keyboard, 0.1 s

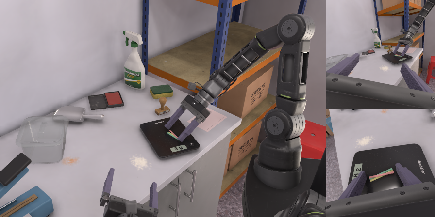R 77 821 1085, -63 67 -39, -52 0 85, 79. L -55 689 685, 0 7 100, 93 36 -3, 110. Camera 861, 2 55 83, 100 -4 0

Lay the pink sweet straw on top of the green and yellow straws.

R> d1 r6
